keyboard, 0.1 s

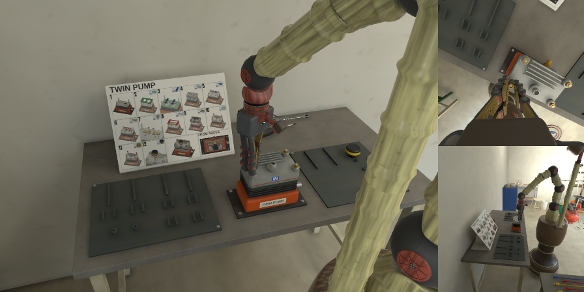R 94 606 748, 0 100 0, 70 0 71, 12. Base. Camera 1582, 0 59 81, 100 0 0

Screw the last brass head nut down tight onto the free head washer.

> d1 e12 x9
